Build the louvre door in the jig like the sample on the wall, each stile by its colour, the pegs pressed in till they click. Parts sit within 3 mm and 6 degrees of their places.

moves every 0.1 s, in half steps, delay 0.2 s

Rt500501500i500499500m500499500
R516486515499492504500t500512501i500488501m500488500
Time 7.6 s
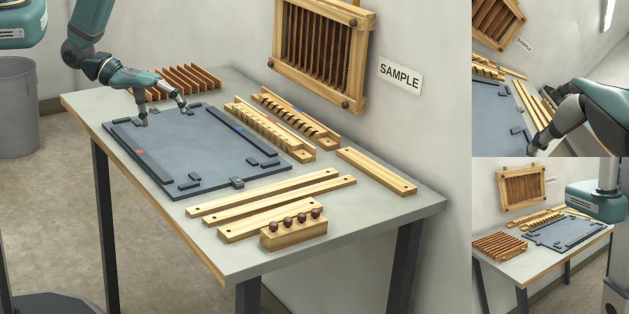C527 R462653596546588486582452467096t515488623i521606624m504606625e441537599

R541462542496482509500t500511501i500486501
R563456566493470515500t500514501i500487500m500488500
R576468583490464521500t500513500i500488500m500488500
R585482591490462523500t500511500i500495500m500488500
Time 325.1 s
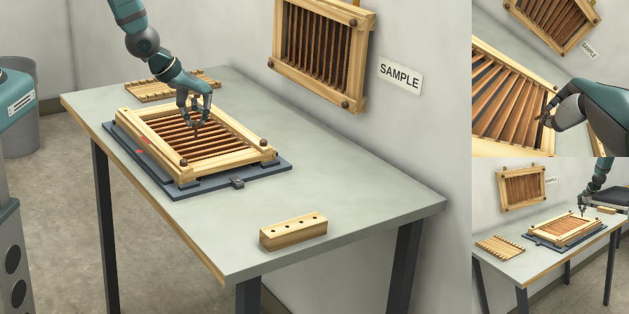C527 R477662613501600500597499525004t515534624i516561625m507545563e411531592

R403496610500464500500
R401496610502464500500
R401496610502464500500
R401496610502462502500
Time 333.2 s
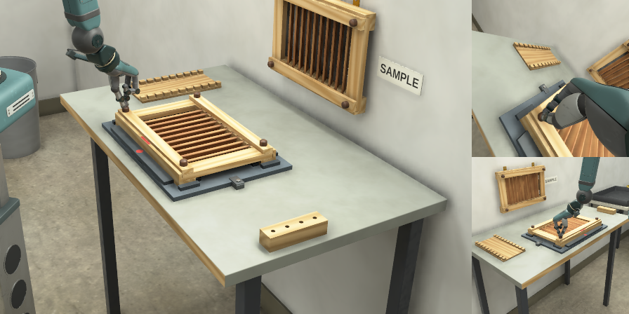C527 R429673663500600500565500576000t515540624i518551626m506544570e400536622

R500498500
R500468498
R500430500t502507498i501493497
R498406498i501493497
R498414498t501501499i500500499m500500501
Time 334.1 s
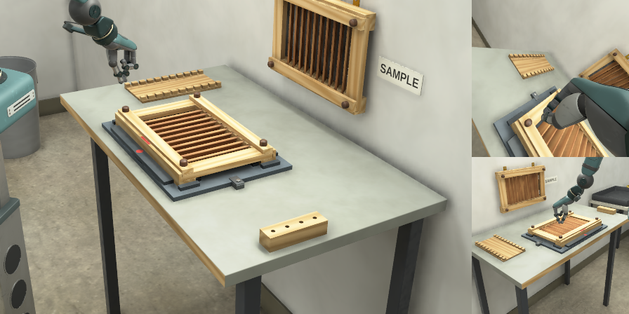C527 R429655662500600500565500576000t515538624i517553625m506544572e387524608

R500494500
hold
hold
hold
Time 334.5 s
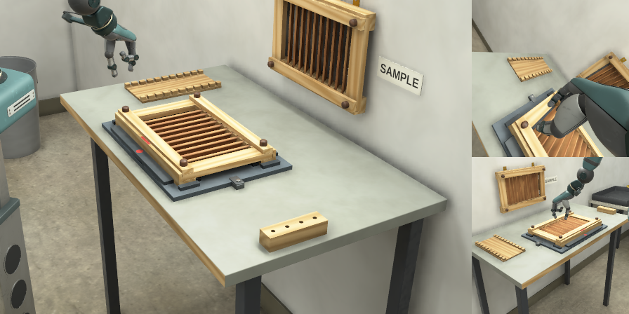C527 R429650662500600500565500576024t515520625i515574625m506544575e384521604

hold
hold
hold
hold
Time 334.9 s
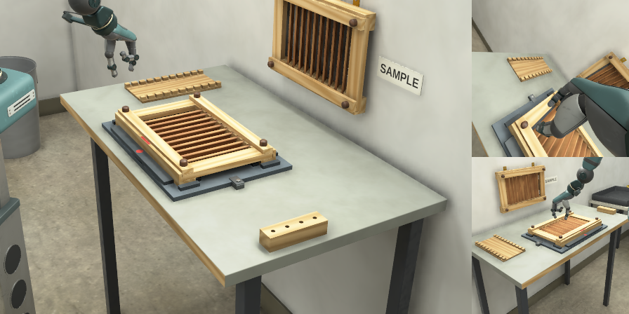C527 R429650663500600500565500576025t515519625i515574625m506544575e384521604

hold
hold
hold
hold
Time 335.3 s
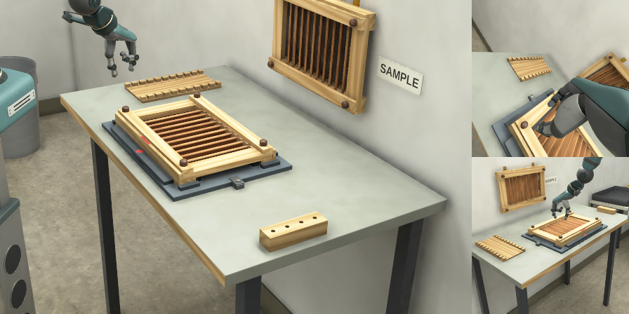C527 R429650663500600500565500576025t515519625i515574625m506544575e384521604

done
